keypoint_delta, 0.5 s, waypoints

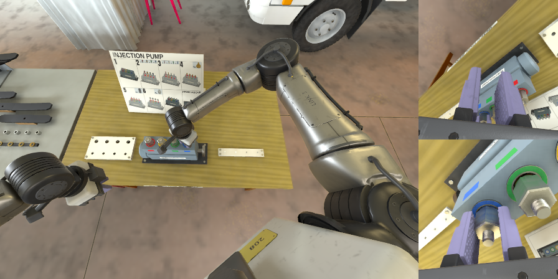R -98 606 239, 0 100 0, -83 0 56, 26. L -318 468 43, 0 100 0, -56 0 83, 20. Base. Camera 787, 0 93 38, 100 0 0

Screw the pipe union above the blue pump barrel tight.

R500500500519500529479500471 B500500500
